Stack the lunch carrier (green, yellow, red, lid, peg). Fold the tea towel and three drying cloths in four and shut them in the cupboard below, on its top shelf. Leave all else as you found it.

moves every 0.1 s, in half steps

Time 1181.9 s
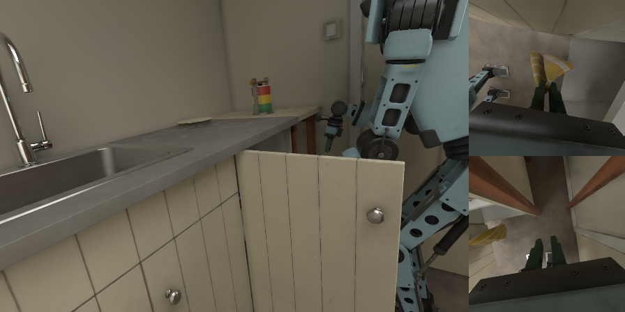C515 R606587546478597514555500584017e687556509 L535641451501600500426501568010e599553426

hold
hold
hold
hold
R497490501 L497490503e500492504
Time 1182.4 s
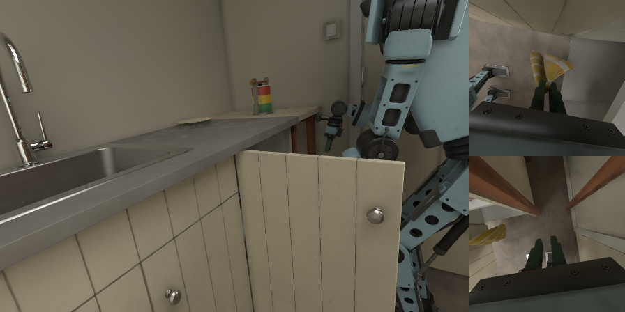C515 R606587546478597514555500584017e687556509 L535641451501600500426501568010e599553426

R497474503501500503500e497478501 L493474506e498474510
R494460504e500462500 L491458507501500503500e495454511
R499460502e501454498 L497460503e495448507
R503474497e503462497 L504476495e497456503
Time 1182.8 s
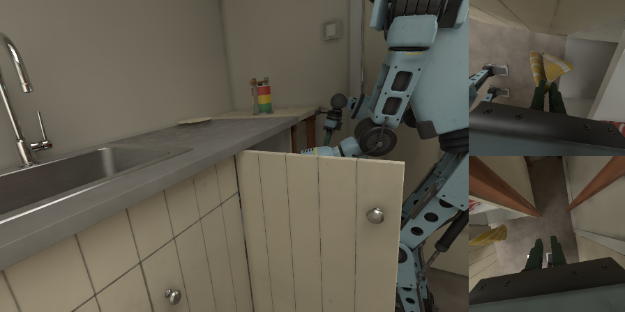C515 R605579546477596514555501584017e686549509 L533633452499600500426499568010e598545428

R507498494499500497500e506482496 L513498490497498497500e499480502
R506508496 L510506491e502496501
hold
L497496503
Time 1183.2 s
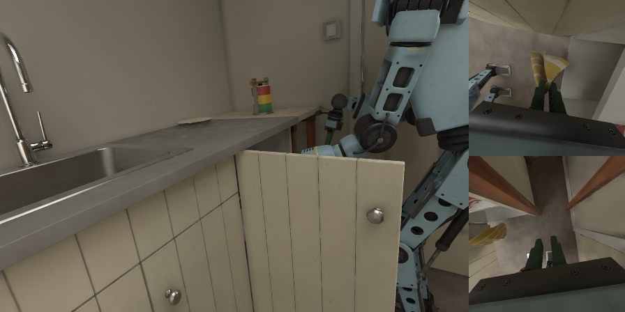C515 R606580546478597514555500584017e687546509 L535633450501600499426501567010e598543428

hold
hold
hold
Le498502488
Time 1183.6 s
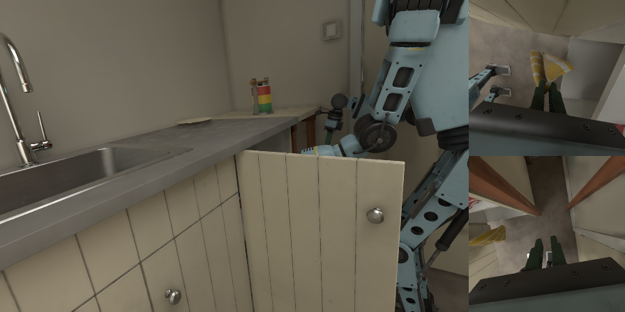C515 R606579546478597514555500584017e687546509 L535633451501600499426501567010e598543428

Le495504476
Le491506470
Le489504469
Le487504469
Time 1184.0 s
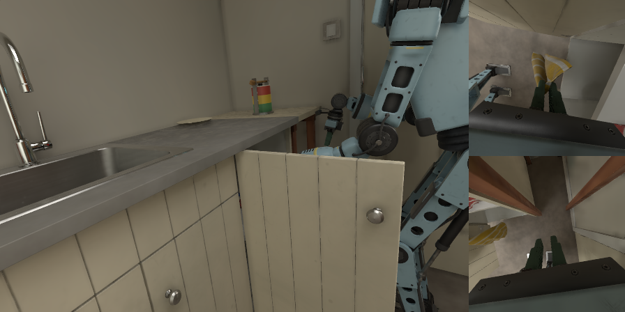C515 R606579546478597514555500584017e687546509 L535633451501600499426501567010e597544422

L502496501502502501500
L506494501502504501500
L512482503500510500500
L520468504497518501500
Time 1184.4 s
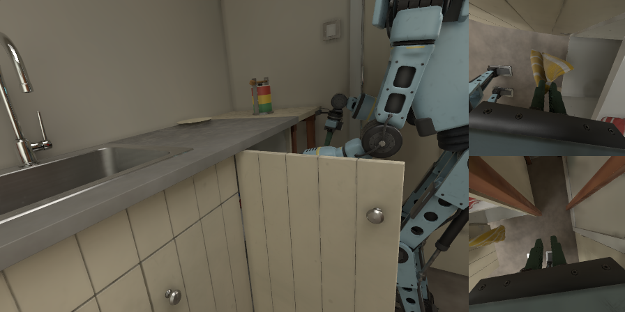C515 R606579546478597514555500584017e687546509 L536631451501600500428501570010e598545419

L529458504498524504500
L535454504498528506500
L536450507498528506500e541506470
L535450509498528504500
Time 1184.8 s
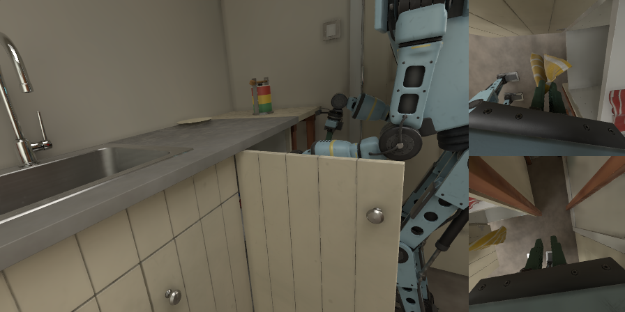C515 R606579546478597514555500584017e687546509 L544620453496600498446499584010e608546414

L536450507498528504500
L537450505498530504500
L534450506498530504500
L532450507498528506500
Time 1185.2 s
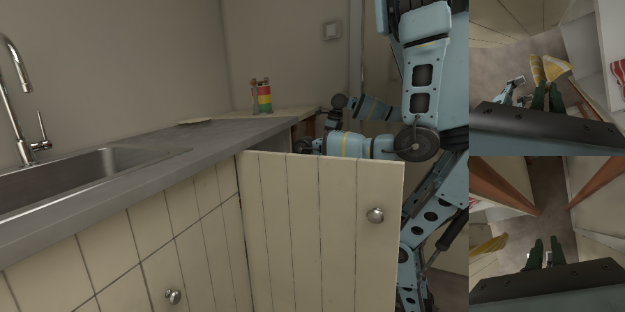C515 R606579546478597514555500584017e687546509 L552609454492600498466499594010e615546408

L526450511498528506500
L522450514499530508500
L518448514499532508500
L515446515501532509500
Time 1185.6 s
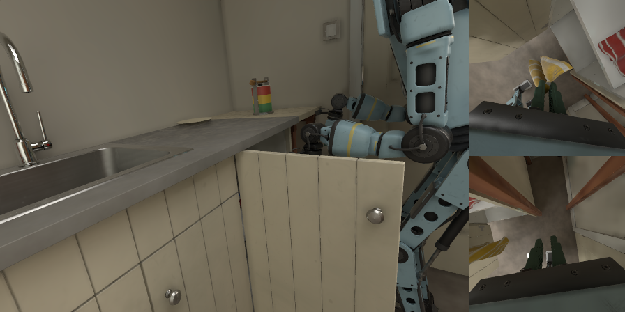C515 R606579546478597514555500584017e687546509 L557597457486599500489498599010e618546403

L514446517501532509500
L516446518500530511500
L514446519500530511500
L513446516500532511500
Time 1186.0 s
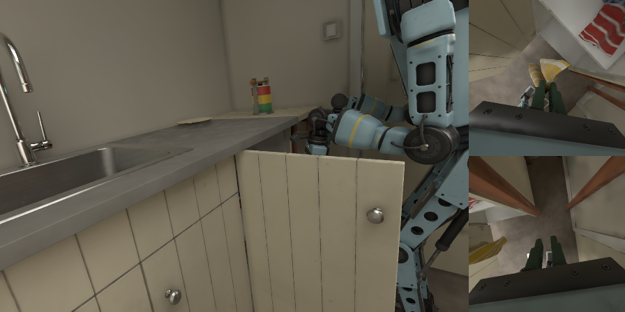C515 R606579546478597514555500584017e687546509 L560585461479598504513498599010e618546399

L514448517501532509500
L514450517501532509500
L512452518502530510500e476500485
L507456518502528510500e474498485
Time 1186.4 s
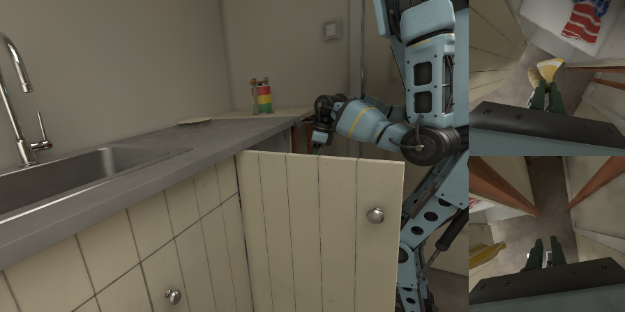C515 R606579546478597514555500584017e687547509 L563574465473596511536499593009e614546396

L506460518503528508500e479498489
L506462518506530507500
L508464517506530507500
L506462516505528509500
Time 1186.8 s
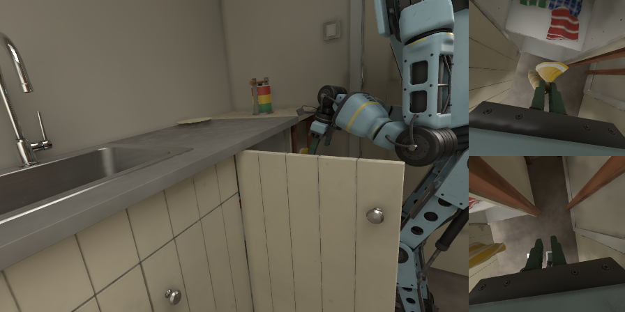C515 R606579546478597514555500584017e687546509 L564566468471593521556499583007e610545393

L506466516503526508500
L506468516504524506500
L503476512505518504500
L501486507503510503500
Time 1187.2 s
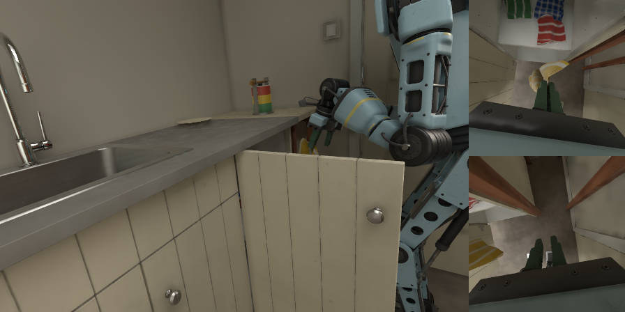C515 R606579546478597514555500584017e687546509 L565560471471591528568499573003e605545392

L501494503
L500498500500502500500
L500500500
hold
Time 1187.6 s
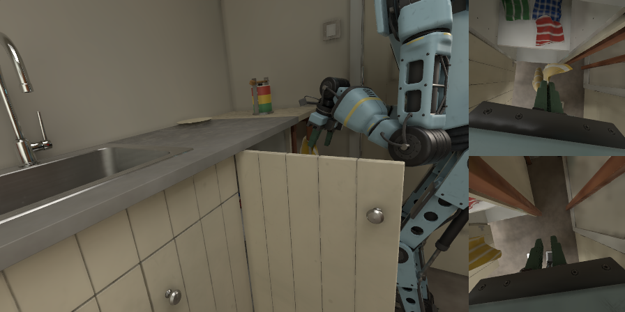C515 R606579546478597514555500584017e687546509 L565559471471591529569499572003e605545392

hold
hold
hold
hold
